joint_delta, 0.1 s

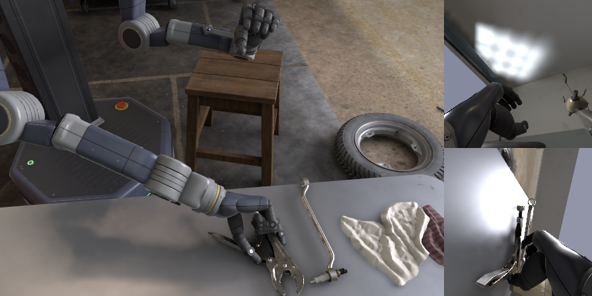R joints 9 45 -55 37 68 -12 -100, 726 -68 464, 78 -20 -59, 24 97 -1, 31, tips 16 16 124, 17 78 126, 6 45 63, -10 43 56, -22 42 50. L joints -25 10 46 83 125 -72 -88, 510 129 745, 54 -84 7, -17 -19 -97, 35, tips 15 -22 125, 21 -72 125, 3 -72 125, -12 -72 122, -28 -75 110. Torso joints 280. Camera 896 -406 1103, -46 54 -71, 77 64 -1

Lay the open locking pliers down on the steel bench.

R495502498486548506456485t501531492i502469492m500500500r500500500l500500500 L500500500500500500500501t500500500i500500500m500500500r500500500l500500500
